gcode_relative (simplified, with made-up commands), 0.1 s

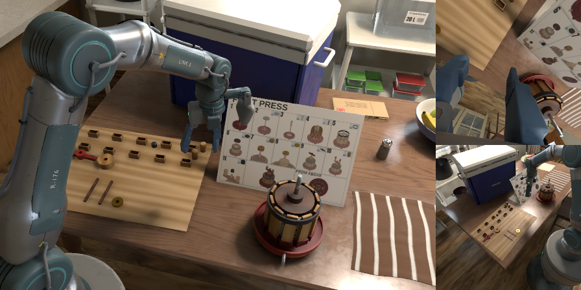R 472 -312 1002, 2 -3 -100, 21 -98 4, 70. Base. Camera -298 -365 1706, 74 4 -67, 7 -100 2

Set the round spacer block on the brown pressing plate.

G91 G1 X9.3 Y23.0 Z-9.7 A-0.3 B-0.1 C2.1 S70.0
